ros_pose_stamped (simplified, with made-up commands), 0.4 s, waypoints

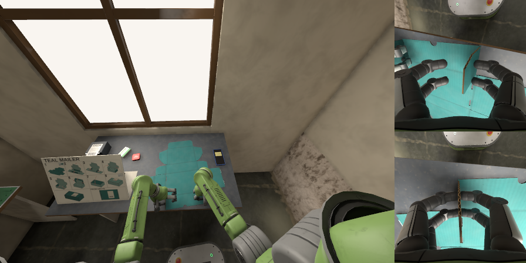R 399 -86 12, 0 -2 -100, 0 100 -2, 0, tips 19 -8 129, 18 6 130, -18 6 130, -18 -8 130. L 399 114 41, 1 -34 -94, -1 94 -34, 44, tips 18 30 131, 18 -30 130, -18 -30 131, -18 30 130. Base. Camera 113 -11 867, 70 -10 -71, -14 -99 0
right_pose: {position: {x: 0.3994, y: -0.0861, z: 0.0125}, orientation: {x: 0.000, y: -1.000, z: 0.008, w: 0.001}}
right_gripper: {position: 0.0000}
right_thumb: {thumb_x: 0.0185, thumb_y: -0.0082, thumb_z: 0.1294}
right_index: {index_x: 0.0184, index_y: 0.0058, index_z: 0.1303}
right_middle: {middle_x: -0.0184, middle_y: 0.0060, middle_z: 0.1304}
right_ring: {ring_x: -0.0184, ring_y: -0.0084, ring_z: 0.1299}
left_pose: {position: {x: 0.3991, y: 0.1139, z: 0.0415}, orientation: {x: -0.003, y: 0.985, z: -0.173, w: 0.002}}
left_gripper: {position: 0.0437}
left_thumb: {thumb_x: 0.0184, thumb_y: 0.0299, thumb_z: 0.1311}
left_index: {index_x: 0.0184, index_y: -0.0298, index_z: 0.1305}
left_middle: {middle_x: -0.0184, middle_y: -0.0296, middle_z: 0.1305}
left_ring: {ring_x: -0.0184, ring_y: 0.0298, ring_z: 0.1304}
base: {forward: 0.0000, left: 0.0000, turn_left: 0.000}

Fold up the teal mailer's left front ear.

right_pose: {position: {x: 0.3982, y: -0.0862, z: 0.0133}, orientation: {x: 0.000, y: -1.000, z: 0.002, w: -0.001}}
right_thumb: {thumb_x: 0.0185, thumb_y: 0.0023, thumb_z: 0.1223}
right_index: {index_x: 0.0184, index_y: -0.0123, index_z: 0.1182}
right_middle: {middle_x: -0.0184, middle_y: -0.0141, middle_z: 0.1152}
right_ring: {ring_x: -0.0184, ring_y: 0.0166, ring_z: 0.1088}
left_pose: {position: {x: 0.3991, y: 0.1137, z: 0.0416}, orientation: {x: -0.003, y: 0.986, z: -0.167, w: 0.002}}
left_gripper: {position: 0.0433}
left_thumb: {thumb_x: 0.0184, thumb_y: 0.0300, thumb_z: 0.1308}
left_index: {index_x: 0.0184, index_y: -0.0291, index_z: 0.1304}
left_middle: {middle_x: -0.0184, middle_y: -0.0291, middle_z: 0.1300}
left_ring: {ring_x: -0.0184, ring_y: 0.0295, ring_z: 0.1302}
base: {forward: -0.0005, left: 0.0000, turn_left: 0.000}
